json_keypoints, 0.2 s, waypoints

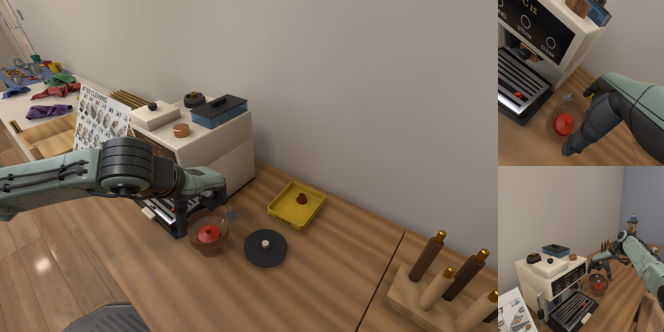R 375 -314 869, 2 1 -100, 99 -15 2, 80, tips 19 -11 148, 19 124 149, 8 53 89, -13 48 79. Camera 82 -630 1309, 68 42 -60, 49 -87 -6
{"arm": {"points": [372.5, -314.6, 989.4, 325.1, -306.5, 868.5, 424.4, -321.1, 870.4], "thumb": [18.9, -11.4, 147.7], "index": [19.2, 123.5, 148.8], "middle": [7.7, 52.7, 89.4], "ring": [-13.5, 48.2, 79.3]}}

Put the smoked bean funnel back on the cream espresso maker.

{"arm": {"points": [371.3, -314.0, 977.3, 325.3, -307.0, 855.9, 424.3, -320.8, 858.8], "thumb": [18.9, -12.2, 147.9], "index": [19.3, 123.6, 149.1], "middle": [7.7, 53.2, 88.0], "ring": [-13.5, 49.0, 78.9]}}
